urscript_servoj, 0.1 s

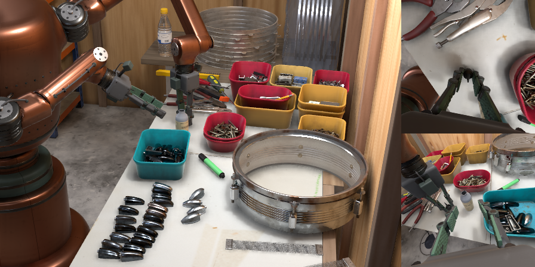R joints 85 -1 -67 100 -150 67 50, 386 402 125, 33 74 -59, 91 -41 1, 60. L joints 66 124 -96 117 -78 47 98, 331 544 24, 0 0 -100, 99 11 0, 27. Torso joints 205. Camera 1869 -443 941, -73 50 -47, 56 83 0
servoj([1.4898, -0.0228, -1.1694, 1.7366, -2.6157, 1.1668, 0.8654]) # right
rq_move(144) # right
servoj([1.1482, 2.1714, -1.6710, 2.0477, -1.3670, 0.8128, 1.7140]) # left
rq_move(205) # left
set_torso([0.205])

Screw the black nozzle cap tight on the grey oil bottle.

servoj([1.4903, -0.0228, -1.1689, 1.7367, -2.6144, 1.1676, 0.8650]) # right
servoj([1.1553, 2.1925, -1.6553, 2.0542, -1.3509, 0.8372, 1.7181]) # left
rq_move(255) # left
